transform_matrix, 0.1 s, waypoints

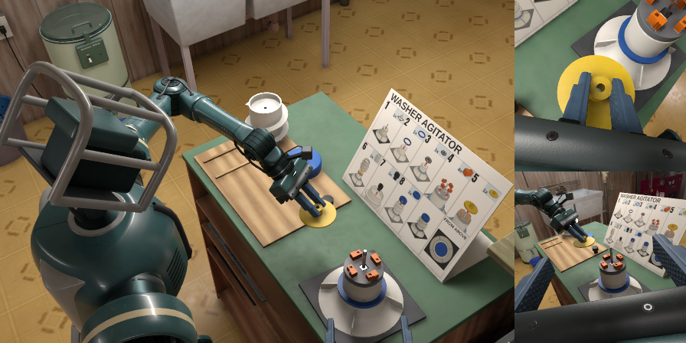R 415 -276 336, 36 93 -6, 93 -36 11, 110. L 480 125 179, 49 -49 -72, -71 -71 0, 22. Base. Camera 164 -701 1202, 15 69 -71, 95 -29 -8
right matrix: -0.077 0.928 0.365 0.415 0.099 -0.357 0.929 -0.276 0.992 0.107 -0.064 0.336; gripper: 0.110
left matrix: 0.511 -0.708 0.488 0.480 -0.509 -0.707 -0.492 0.125 0.693 0.003 -0.721 0.179; gripper: 0.022
base: 0.000 0.000 0.000

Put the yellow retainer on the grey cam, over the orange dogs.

right matrix: -0.077 0.928 0.364 0.415 0.098 -0.356 0.929 -0.275 0.992 0.107 -0.064 0.336
left matrix: 0.479 -0.749 0.457 0.501 -0.540 -0.662 -0.520 0.044 0.692 0.002 -0.722 0.228; gripper: 0.019
